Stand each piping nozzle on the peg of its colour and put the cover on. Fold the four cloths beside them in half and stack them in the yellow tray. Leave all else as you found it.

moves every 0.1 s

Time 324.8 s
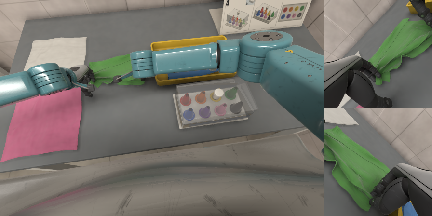C566 R475629346499600502486498599000t513532623i520543623m507546623e550564311 L425627331500600499511499401053t515488624i521420625m504421625e375556262 E491566

L499487501503499501500i499500501m500499501
L500487504505499501500
L502490508507499501500
L503495511508499501500m500499500
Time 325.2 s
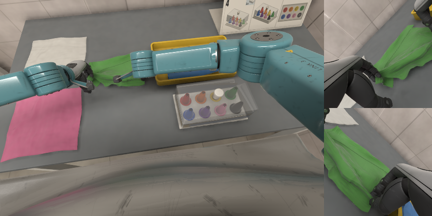C566 R475629346499600502486498599000t513532623i520543623m507546623e550564311 L425623333499600506512506401053t515488624i521420626m504420626e374555261 E491566

L504497513508499501500i500499500
L505498513509499501500
L505500513509499501500i500499499m500499500
L504501513510499501500
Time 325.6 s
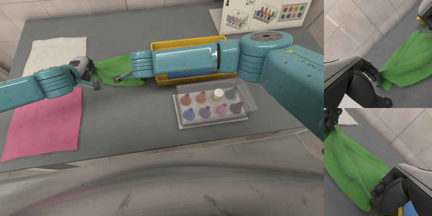C566 R475629346499600502486498599000t513532623i520543623m507546623e550564311 L427622339497598520513520403054t515488624i521419626m504419626e376559262 E491566

L504503512509499501500
L502507508506499501500
L501509505e504504503
L500509502501500500500
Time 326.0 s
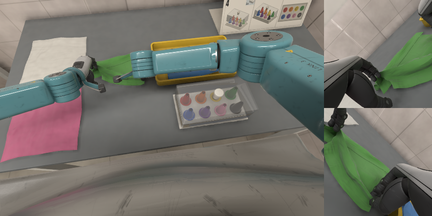C566 R475629346499600502486498599000t513532623i520543623m507546623e550564311 L428624343496596527514528405054t515488624i521419625m504419626e378562263 E491566

L499505502
L500503500
hold
L500501500
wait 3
L500501501
hold
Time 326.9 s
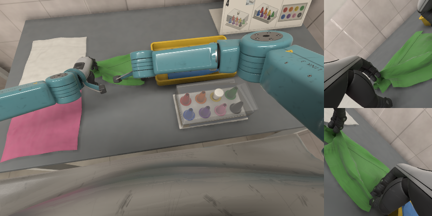C566 R475629346499600502486498599000t513532623i520543623m507546623e550564311 L428626343496596528514528405054t515488624i521419625m504419626e379563263 E491566

hold
L500500501
hold
L500501501
L500503501
hold
L500503500
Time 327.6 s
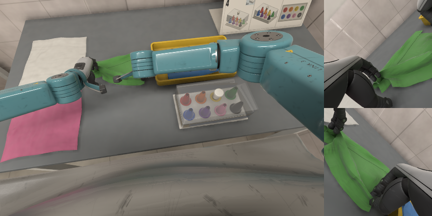C566 R475629346499600502486498599000t513532623i520543623m507546623e550564311 L428626343496596528514528405054t515488624i521419625m504419626e379563263 E491566

L500503500
L500504501
L500504501
Lt500499500
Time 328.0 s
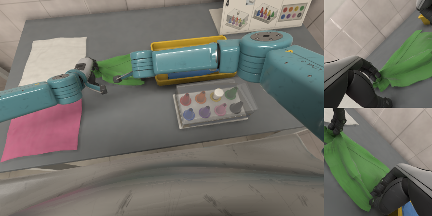C566 R475629346499600502486498599000t513532623i520543623m507546623e550564311 L428627343496596528514528405055t515489624i521419625m504419626e379563263 E491566

hold
hold
Lt501499500
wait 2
Li500497500m500489500
Lm500483500
Lm500483500
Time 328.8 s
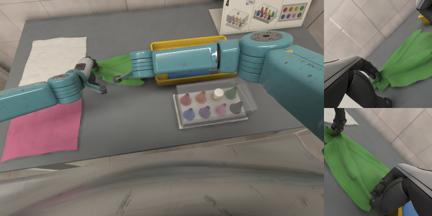C566 R475629346499600502486498599000t513532623i520543623m507546623e550564311 L428627343496596527514528405060t515488624i521417625m504409626e379563263 E491566

Lm500487499
hold
hold
hold
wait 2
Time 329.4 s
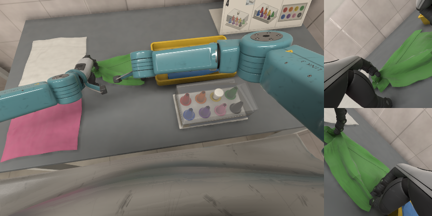C566 R475629346499600502486498599000t513532623i520543623m507546623e550564311 L428627343496596527514528405066t515488624i521416625m504397625e379563263 E491566

L499500501499500500500
L500496500497500500500
L500492501496500499500
L500489501495500499500
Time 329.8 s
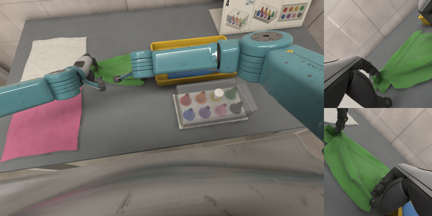C566 R475629346499600502486498599000t513532623i520543623m507546623e550564311 L428625343497597523514523404066t515487624i521416625m504397625e379562264 E491566

L500488500494500499500
L500487500493500499500
L500489500494500499500
L500491500495500499500
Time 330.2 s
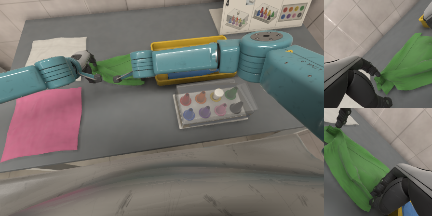C566 R475629346499600502486498599000t513532623i520543623m507546623e550564311 L428620342498599514514514402066t515487624i521416625m504397625e378558265 E491566

L500493501496500499500
L500495501497500500500
L500498501498500500500
hold
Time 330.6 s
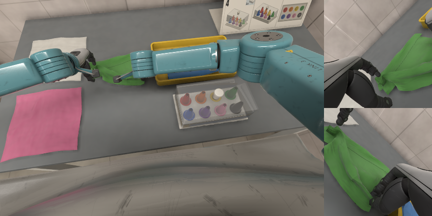C566 R475629346499600502486498599000t513532623i520543623m507546623e550564311 L428618342498599510514511402066t515487624i521416625m504397625e378556266 E491566

hold
L499500503502500500500t500505500i500499500m500504500
L498500507503500500500m500509500
L497499512505500501500m500513500
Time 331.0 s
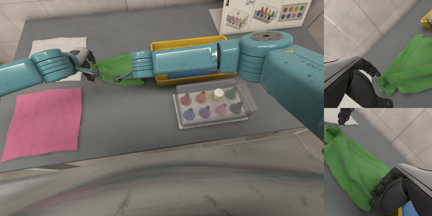C566 R475629346499600502486498599000t513532623i520543623m507546623e550564311 L428618344498599513514513402067t515491624i521415625m504403625e378556266 E491566

L497499514506500501500m500513500
L497499515506500501500t500498500i500501500m500499500
L497499516506500501500t500492500i500504500m500498500e502500503
L497500515507501501500t499500500i500499500m500504500
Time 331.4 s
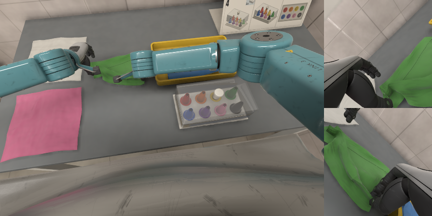C566 R475629346499600502486498599000t513532623i520543623m507546623e550564311 L427617350497598521514521403063t515490624i521416625m504407625e379557267 E491566

L497502514507501501500t500502500
L497508512506500501500
L498512509
L499514506502500500500t500501500
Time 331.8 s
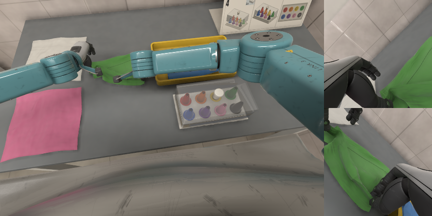C566 R475629346499600502486498599000t513532623i520543623m507546623e550564311 L425620355496596529513529405062t515491624i521415625m504414625e381560268 E491566

L500513504502500500500
L500510502502500500500
L500506502
L500504501
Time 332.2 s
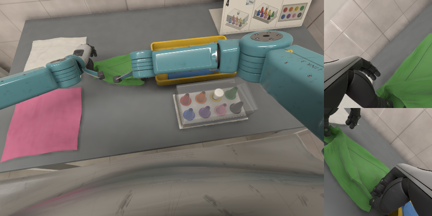C566 R475629346499600502486498599000t513532623i520543623m507546623e550564311 L425624356496595531513531406062t515491624i521414625m504414625e382563268 E491566

hold
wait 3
L500502501
L500503501
L500504501
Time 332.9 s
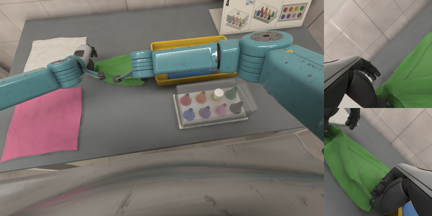C566 R475629346499600502486498599000t513532623i520543623m507546623e550564311 L425625356496595531513531406062t515491624i521414625m504414625e383563268 E491566

L500503501
L499503500
L500504500
L500504500
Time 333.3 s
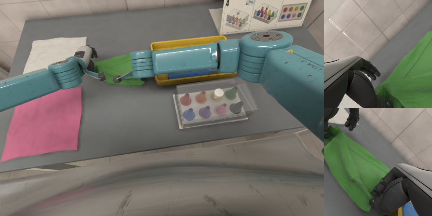C566 R475629346499600502486498599000t513532623i520543623m507546623e550564311 L425626356496595531513531406062t515492624i521414625m504414625e383564268 E491566

L500503501
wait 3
L499503500
L499503498t500501500
L499503496
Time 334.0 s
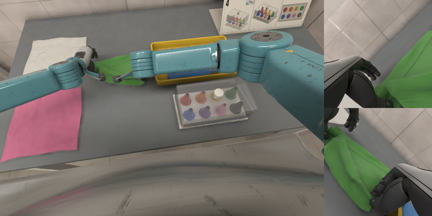C566 R475629346499600502486498599000t513532623i520543623m507546623e550564311 L425626356496595531513531406061t515491624i521414625m504414625e383564268 E491566

L498503494500499501500
L498503492
L499503492t499504500
L499503492500500500500t499505500
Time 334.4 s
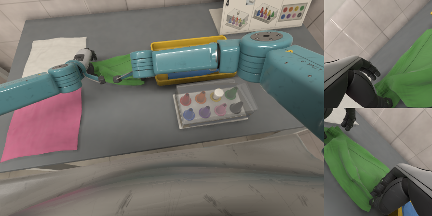C566 R475629346499600502486498599000t513532623i520543623m507546623e550564311 L425627354495595531514532406059t516488624i521414625m504414625e382564266 E491566

L499503492t499506500
L498503491t499507500
L498503491t499508500
L498504491
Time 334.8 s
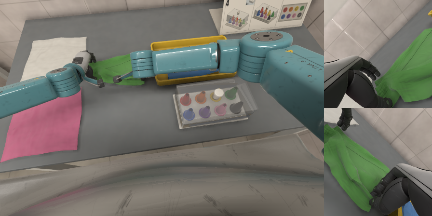C566 R475629346499600502486498599000t513532623i520543623m507546623e550564311 L425627351495595532514532406059t515488624i521414625m504414625e380564264 E491566

L498504492t499509500
L498504491t499510500
L498504491
L499504491t498510499
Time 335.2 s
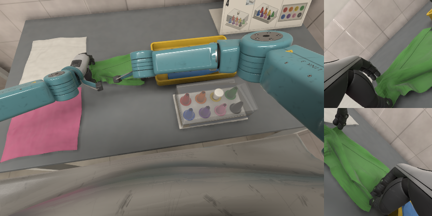C566 R475629346499600502486498599000t513532623i520543623m507546623e550564311 L424626347495595532514532406060t516490625i521414625m504414625e379564262 E491566

L499504491t498510499
L498504490t498511499
L498504490
L498504491
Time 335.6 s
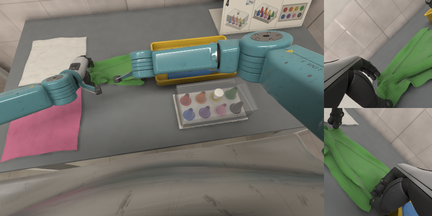C566 R475629346499600502486498599000t513532623i520543623m507546623e550564311 L424626344495595532514532406062t515491624i521414625m504414625e377564259 E491566

L499504491
L498504491
L498504491
L499504491
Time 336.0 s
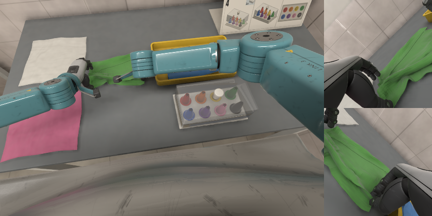C566 R475629346499600502486498599000t513532623i520543623m507546623e550564311 L423626341495595532514532406063t515492624i521414625m504414625e376564257 E491566

L499504491
L498504491
L498504492t500509499
L499504493
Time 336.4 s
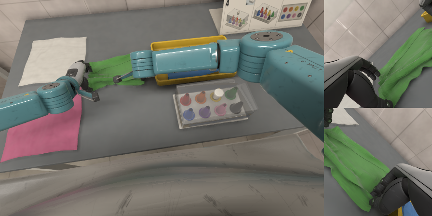C566 R475629346499600502486498599000t513532623i520543623m507546623e550564311 L423626338495595532514532406063t515492624i521414625m504414625e375564255 E491566

L499504494t500509500
hold
Lt499508500
Lt499507499
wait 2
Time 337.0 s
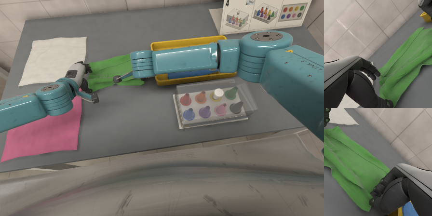C566 R475629346499600502486498599000t513532623i520543623m507546623e550564311 L423626337495595532514532406063t515492624i521414625m504414625e375564255 E491566

L499501498499501500500t500499500i500506500m500505500
L500498498498502499500t500491500i500512500m500511500
L500495499497503499500t500489500i500512500m500512500
L501493500496504500500t500489500i500505500m500507500
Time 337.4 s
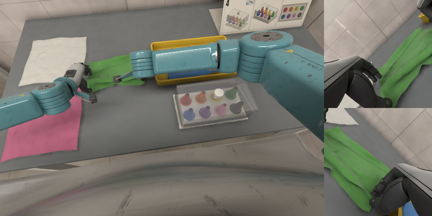C566 R475629346499600502486498599000t513532623i520543623m507546623e550564311 L423625336497596529511529405047t515486624i521424625m504423625e374562254 E491566

L502494500495504500500t500496500i500504500m500505500
L501497500495504499500t500497500
L501499500495504499500t500497500
L501501500495504500500t499500500i501500500m501500500
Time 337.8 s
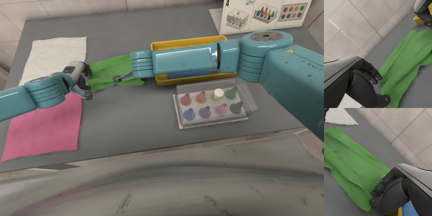C566 R475629346499600502486498599000t513532623i520543623m507546623e550564311 L424624335499597522506522403037t515481624i521428625m504428625e372559255 E491566

L501501500495504500500t500494499i500504499m500502499
L501501500495504500500t500499500i500501500m500501500
L501501500495504500500t501495500i500503500m500501500
L501501500495504500500t501490498i500506499m500503499
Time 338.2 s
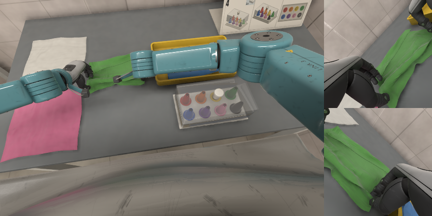C566 R475629346499600502486498599000t513532623i520543623m507546623e550564311 L424624335500599515500515401033t515477624i521430625m504429625e372557257 E491566

L501502500495504500500t500501500i500499500m500499500
L501503500495504500500t500503501
L501505500496503500500i500495501m500498501
L501508500497501500500
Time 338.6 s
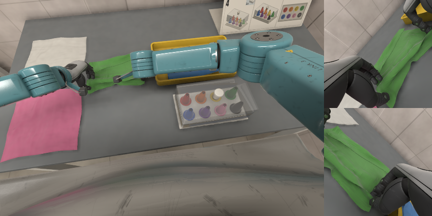C566 R475629346499600502486498599000t513532623i520543623m507546623e550564311 L425625335500600509494509401033t515477624i521429625m504429625e372556258 E491566

L501509500t500501500
L500508500499500500500
hold
hold
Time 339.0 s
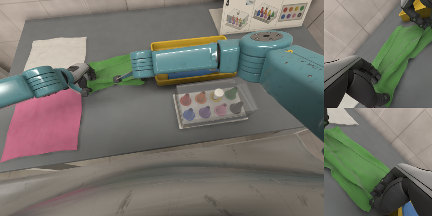C566 R475629346499600502486498599000t513532623i520543623m507546623e550564311 L425628334500600507494507400034t515478624i521429625m504428625e373557259 E491566

hold
L500501501
L500503501
L500504501
L500504501
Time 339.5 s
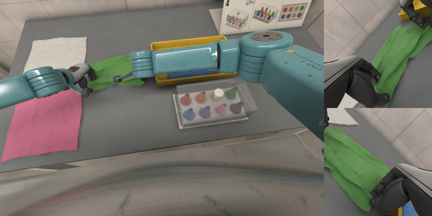C566 R475629346499600502486498599000t513532623i520543623m507546623e550564311 L425629334501600507494507400034t515478624i521429625m504428625e373557259 E491566

L500504500
L500504500
hold
Lt501499500
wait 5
Lt502499500
hold
hold
Lt501495500i500505500m500505500
